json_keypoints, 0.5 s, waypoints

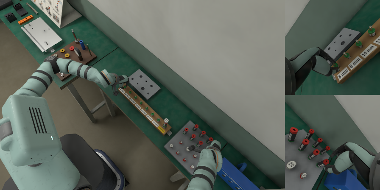R 600 -403 902, 0 0 -100, 100 0 0, 19, tips 13 17 104, 13 61 105, 5 37 63. L 553 154 848, 0 0 -100, -100 1 0, 4, tips 13 -28 104, 13 -51 105, 5 -37 55. Base. Camera 245 -326 1836, 31 33 -89, 72 -69 0
{"right": {"points": [600.7, -403.3, 1022.4, 580.9, -403.1, 902.4, 620.0, -403.1, 902.4], "thumb": [12.8, 17.2, 104.1], "index": [13.0, 61.2, 104.9], "middle": [5.3, 36.5, 62.9]}, "left": {"points": [553.6, 154.1, 968.0, 541.5, 154.3, 848.0, 565.2, 154.1, 847.9], "thumb": [13.4, -27.8, 104.2], "index": [13.4, -51.5, 105.4], "middle": [5.3, -36.9, 55.4]}, "base": [0.0, 0.0, 0.000]}

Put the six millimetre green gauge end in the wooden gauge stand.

{"right": {"points": [600.8, -403.2, 1022.4, 581.1, -403.1, 902.4, 620.1, -403.1, 902.3], "thumb": [13.0, 17.0, 104.1], "index": [12.9, 61.6, 105.0], "middle": [5.5, 36.6, 62.9]}, "left": {"points": [553.9, 153.9, 966.2, 540.4, 154.1, 846.2, 566.8, 153.9, 846.2], "thumb": [13.3, -25.7, 104.3], "index": [13.2, -53.6, 105.6], "middle": [5.3, -36.9, 55.6]}, "base": [-0.1, 0.2, 0.000]}
